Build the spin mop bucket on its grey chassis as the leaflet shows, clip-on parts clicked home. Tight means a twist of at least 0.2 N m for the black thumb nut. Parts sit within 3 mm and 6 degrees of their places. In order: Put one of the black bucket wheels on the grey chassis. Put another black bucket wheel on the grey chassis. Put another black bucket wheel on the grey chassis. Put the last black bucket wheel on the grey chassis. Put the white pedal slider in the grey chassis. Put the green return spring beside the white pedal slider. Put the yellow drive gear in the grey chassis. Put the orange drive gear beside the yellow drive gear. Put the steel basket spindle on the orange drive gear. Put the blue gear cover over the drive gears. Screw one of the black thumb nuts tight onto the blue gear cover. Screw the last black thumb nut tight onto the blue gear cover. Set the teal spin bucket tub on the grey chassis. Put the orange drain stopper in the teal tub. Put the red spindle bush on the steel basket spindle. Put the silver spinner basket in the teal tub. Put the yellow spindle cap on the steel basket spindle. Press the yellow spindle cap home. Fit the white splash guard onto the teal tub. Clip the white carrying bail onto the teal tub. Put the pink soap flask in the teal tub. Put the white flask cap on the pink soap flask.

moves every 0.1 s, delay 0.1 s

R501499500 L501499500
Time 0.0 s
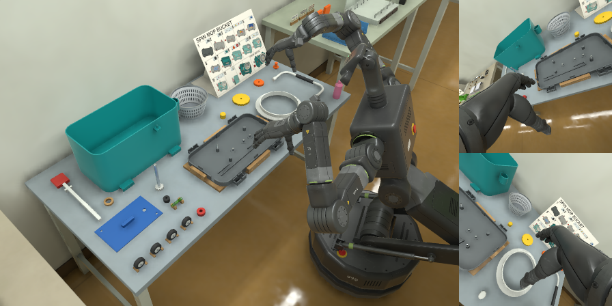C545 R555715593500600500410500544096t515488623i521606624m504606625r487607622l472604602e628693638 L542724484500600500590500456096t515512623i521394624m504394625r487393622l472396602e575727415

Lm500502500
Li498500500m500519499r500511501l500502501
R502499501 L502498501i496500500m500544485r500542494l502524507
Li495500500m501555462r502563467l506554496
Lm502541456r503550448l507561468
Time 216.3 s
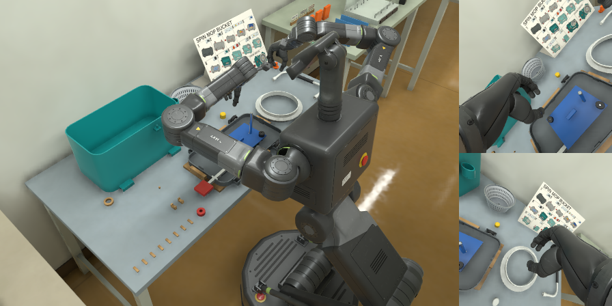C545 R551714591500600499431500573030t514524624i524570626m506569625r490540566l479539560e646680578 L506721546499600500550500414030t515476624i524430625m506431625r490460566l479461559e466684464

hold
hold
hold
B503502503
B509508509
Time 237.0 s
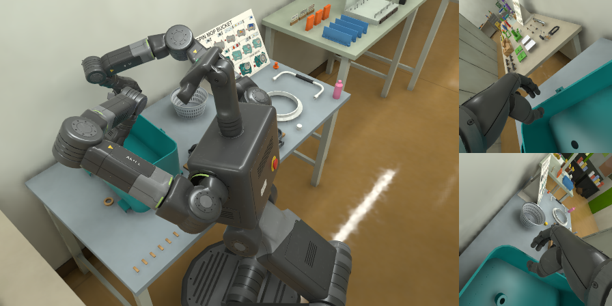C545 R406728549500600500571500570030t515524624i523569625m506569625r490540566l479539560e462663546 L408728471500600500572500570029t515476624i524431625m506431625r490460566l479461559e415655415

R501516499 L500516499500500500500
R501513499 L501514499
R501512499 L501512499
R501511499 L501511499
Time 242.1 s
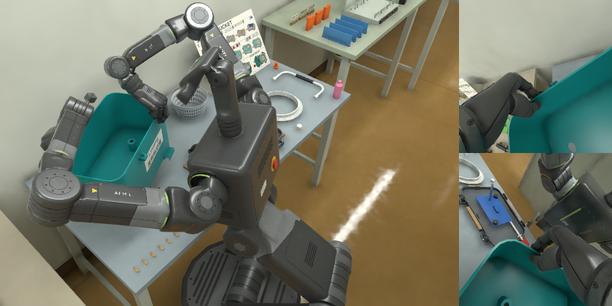C545 R444710502500600500597500474000t515539624i523552626m505552625r490543556l478542551e478645548 L377710461500600499597499474000t514460624i520447625m506447625r490458556l478458551e413658376

R512487462499517500500 L494487505500517500500e500503495
R511487462499517500500 L495486506500517500500
R509487462499517500500 L497487506500517500500
R508486460500517501500 L498485506500517500500
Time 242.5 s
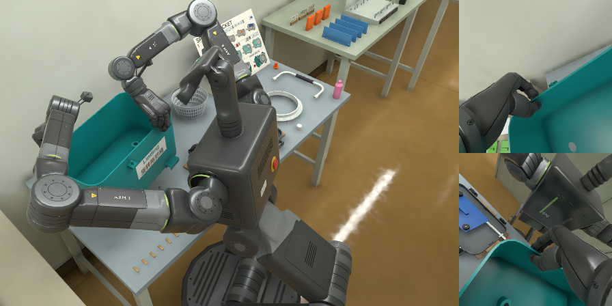C545 R448705487500600500587500451000t515539624i523552626m505552625r490543556l478542551e480640544 L373705463500600499587500451000t514460624i520447625m506447625r490458556l478458551e413659374

R507486458500517501500e504484482 L500486505500517500500
R506486459499517501500e504484481 L501485504500516500500
R504486463499515500500e503486482 L502486503500515500500
R502487468499513500500 L503487503500513500500t504469483m498517490r500499499
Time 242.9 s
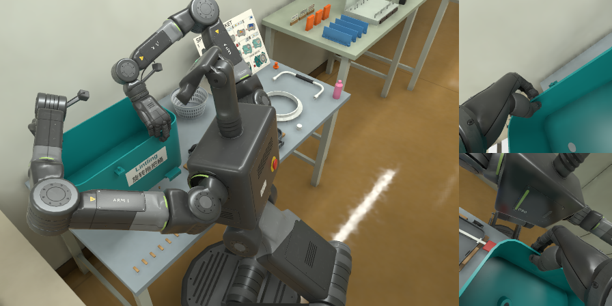C545 R451701470500600501573500432000t515539624i523552626m505552625r490543556l478542551e482633537 L372701465500600499573500432000t514460624i520447625m506447625r490458556l478458551e412661373

R501490474500510501500 L503489502500510500500
R501491480500508501500 L503491502500508500500
R501493489 L502493501
R502496496
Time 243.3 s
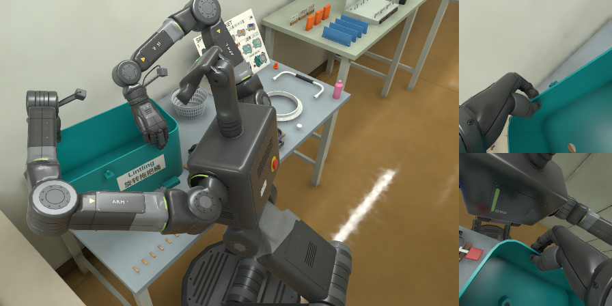C545 R451697459500600501562500421000t515539624i523552626m505552625r490543556l478542551e483629531 L373697466500600500562500421000t514460623i520447625m507447625r490457556l478458551e412662373

hold
L502498501
hold
B499499500
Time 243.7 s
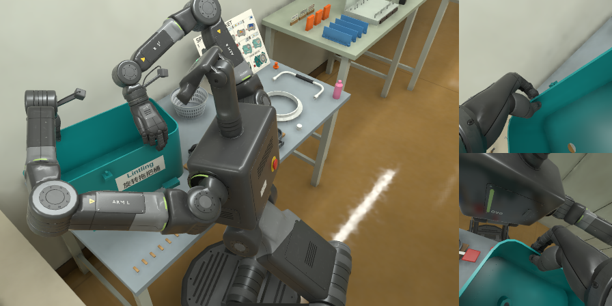C545 R452696458500600500561500421000t515539624i523552626m505552625r490543556l478542551e483629531 L373696466500600500561500421000t514460623i520447625m507447625r490457556l478458551e412662373

Rt503532483m500485491 B496494501
B492487503
B488479505
B485473507
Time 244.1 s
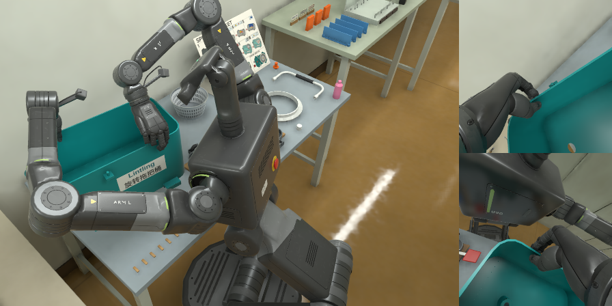C545 R453697459501600500561500421000t514539624i523551626m505552625r490543556l478542551e485629532 L374697466501600500561500421000t514460623i520447625m507447625r490457556l478458551e414662374

B480466508
B477460510
B474454511
B471449512
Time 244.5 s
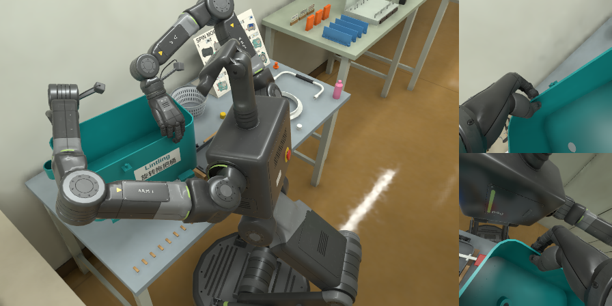C545 R465696467500600500563500422000t514539624i523552626m505552625r490543556l478542551e495629542 L386697474500600500563500422000t514460623i520447625m507447625r490457556l478458551e427662382

B468445512
B466441513
B465439515
B463436516
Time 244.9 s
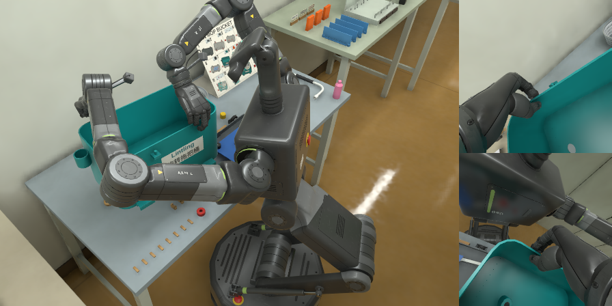C545 R483696482500600500566500424000t514539624i523552626m505552625r490543556l478542551e510629557 L405697485500600500565500424000t514460623i520447625m507447625r490457556l478458551e449662395

Lt503469484m498518489 B463435515
B462433515
B462434515
Lm499516491 B462435516
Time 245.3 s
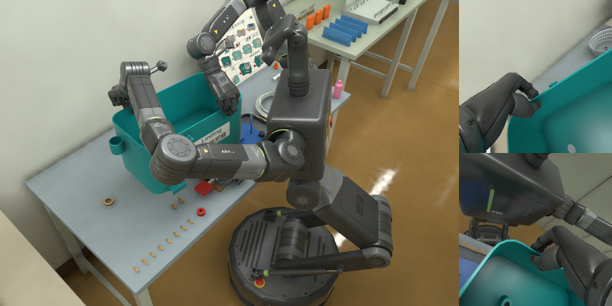C545 R505696500500600500569500427000t514539624i523551626m505552625r490543556l478542551e528629576 L426697500500600500569500427000t513460623i520447625m506447625r490457556l478458551e474662412

B464437515
B466439515
Lm498518490 B467442513
B469446513
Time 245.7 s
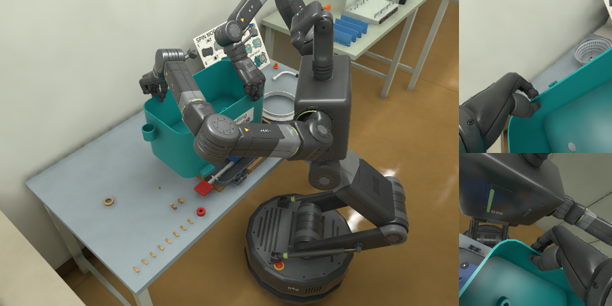C545 R526696519500600500572500430000t514539624i523551626m505552625r490543556l478542551e546629596 L447696516500600500572500430000t513460623i520447625m506447625r490457556l478458551e498662429

B472452511
B475457510
B478462509
B482469508
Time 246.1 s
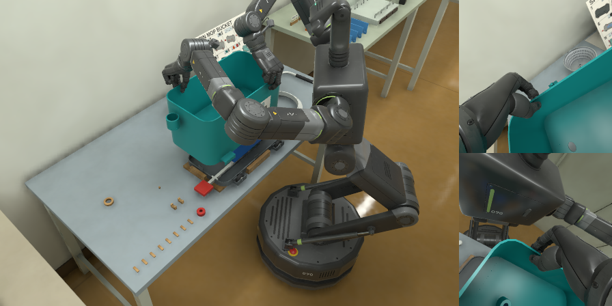C545 R541696535500600500574500433000t514539624i523551626m505552625r490543556l478542551e559629612 L463696529500600500574500433000t513460623i520447625m507447625r490457556l478458551e517662444

B486476506
B489482504
B494489502
hold
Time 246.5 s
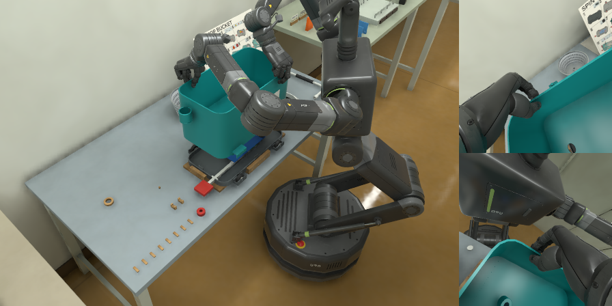C545 R549696544500600500575500434000t514539624i523552626m505552625r490543556l478542551e565629621 L471697536500600500575500434000t513460623i520447625m507448625r490457556l478458551e527662452

hold
hold
hold
hold
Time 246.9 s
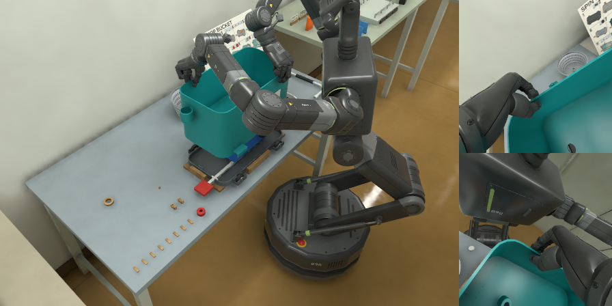C545 R549697544500600500575500434000t514539624i523552626m505552625r490543556l478542551e566629622 L471697536500600500575500434000t513460623i520447625m507448625r490457556l478458551e527662453

hold
hold
hold
hold
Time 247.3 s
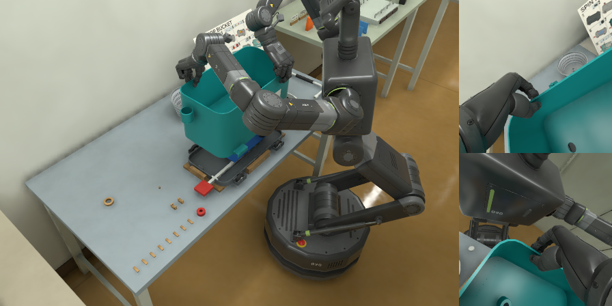C545 R550696544500600500575500434000t514539624i523552626m505552625r490543556l478542551e566629622 L471696536500600500575500434000t513460623i520447625m507448625r490457556l478458551e527662453

hold
R502495500 L502495500
R503493499 L503493500
R502496498 L503495500m498518489
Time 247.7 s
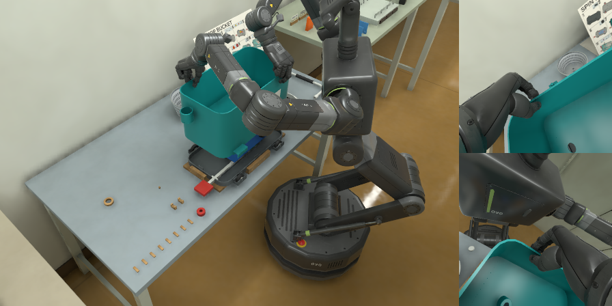C545 R550696544500600500575500434000t514539624i523552626m505552625r490543556l478542551e566629621 L471696536500600500575500434000t513460623i520447625m507448625r490457556l478458551e527662453

R502500499 L502500501
R501502501
hold
hold
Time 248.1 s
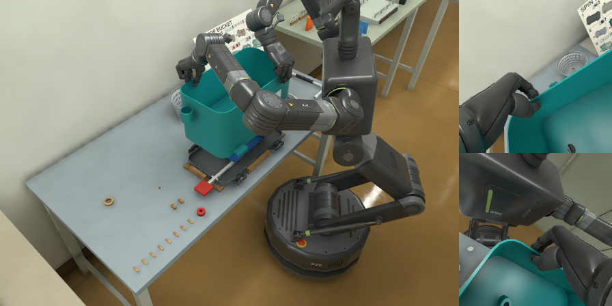C545 R550696543500600500575500434000t514539624i523552626m505552625r490543556l478542551e566629621 L471697536500600500575500434000t513460623i520447625m506447625r490457556l478458551e527662453

hold
hold
hold
R502497501 L502497501
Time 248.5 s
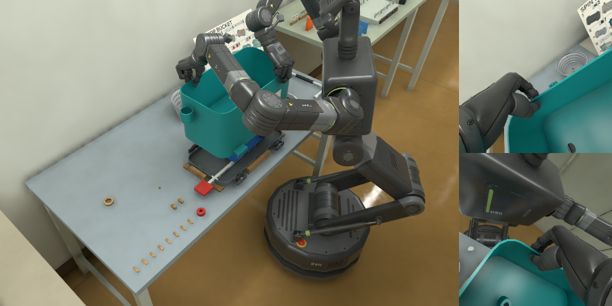C545 R550696543500600500575500434000t514539624i523552626m505552625r490543556l478542551e566629621 L471697536500600500575500434000t513460623i520447625m506447625r490457556l478458551e527662453

R502497502 L502497502
hold
R502498501
Rt502533483i495481491m500486492 L502498501
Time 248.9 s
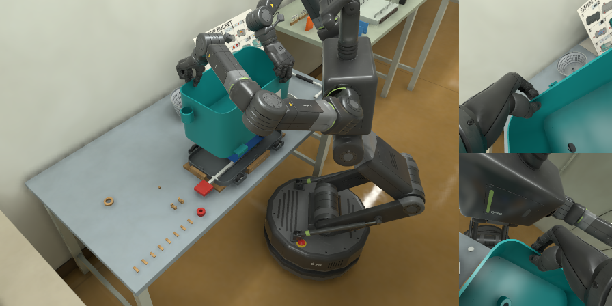C545 R550696544500600500575500434000t514539624i523552626m505552625r490543556l478542551e566629621 L472696537500600500575500434000t513460623i520447625m506447625r490457556l478458551e527662453

hold
R502500501 L502500501
R502512502 L502510501
R502523502m498487493 L502522501
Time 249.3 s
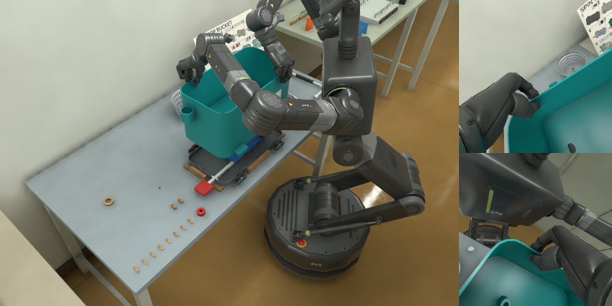C545 R550697544500600500575500434000t515539624i524551626m507552625r490543556l478542551e566629621 L472697537500600500575500434000t513460623i520447625m506447625r490457556l478458551e527662453

R502524502 L502524501
R501516501 L501515501
R502509501m496488494 L502507501
R502505501 L502504501
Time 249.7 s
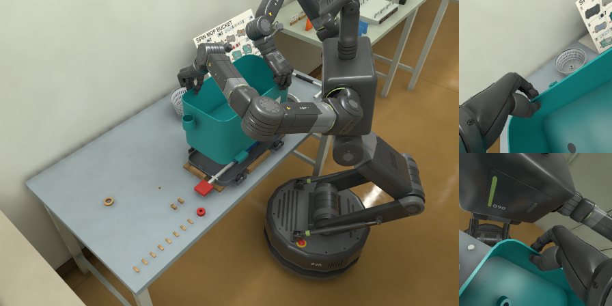C545 R550706544500600500575500434000t515539624i525551626m509552625r490543556l478542551e563632621 L472706537500600500575500434000t513460623i520447625m506448625r490457556l478458551e527666451

Rt502533483m498487493
Rm502484491
R501498500m503484490
hold
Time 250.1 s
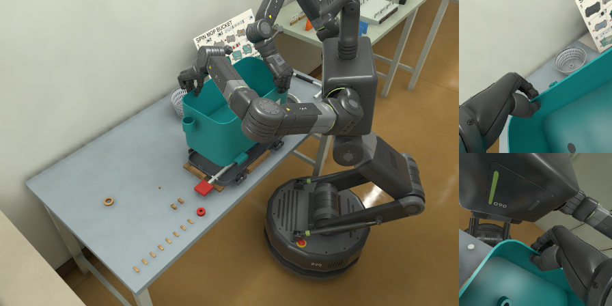C545 R550707544500600500575500434000t514539624i524551626m502552625r490543556l478542551e562632621 L472707537500600500575500434000t513460623i520447625m506447625r490457556l478458551e526667451

Rm500486492
R502498501 L502498501
R502500501 L501499501
R501503501 L501502501
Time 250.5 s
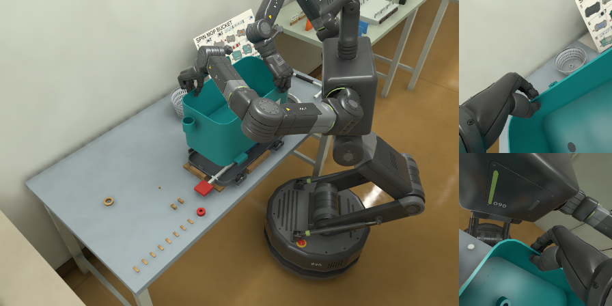C545 R550708544500600500575500434000t515539624i524551626m505552625r490543556l478542551e562632621 L472708537500600500575500434000t513460623i520447625m506447625r490457556l478458551e526667451

R501506501 L501506501e500500500
R501506501 L502506501
R502503501 L502502500
hold
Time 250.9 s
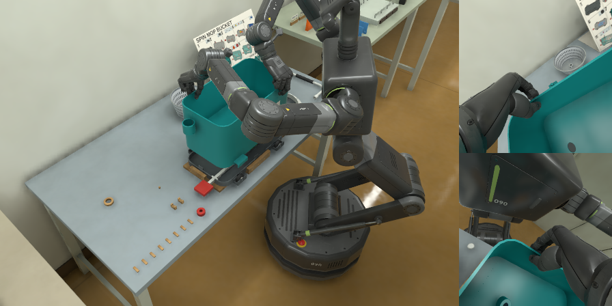C545 R550710544500600500575500434000t515539624i524551626m505552625r490543556l478542551e561633621 L472710537500600500575500434000t513460623i520447625m506447625r490457556l478458551e526667451

hold
hold
R501510501e491509502 L501510502499500500500
R500522501e484516503 L500522502
